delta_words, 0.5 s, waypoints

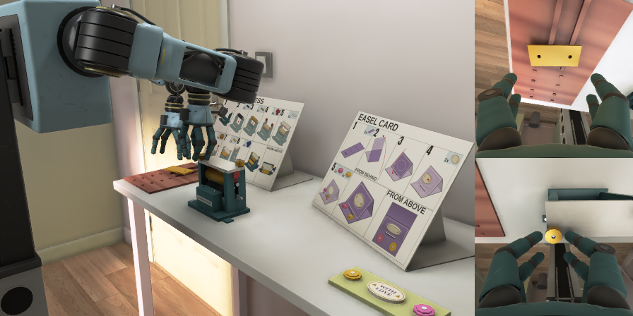R -121 331 1224, -10 99 -7, 60 0 -80, 32, tips 19 -24 131, 19 24 131, -19 24 131, -19 -24 131. L -229 394 1474, -12 98 -14, 77 0 -64, 109, tips 19 62 131, 19 -63 131, -19 -63 131, -19 63 131. Base. Camera 479, -1 27 96, 100 3 0

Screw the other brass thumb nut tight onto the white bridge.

R right 18 near 7 ccw 66 close 23t500509500i500492500m500492500r500507500 L right 0 open 1t500500500i500500500m500501500r500500500
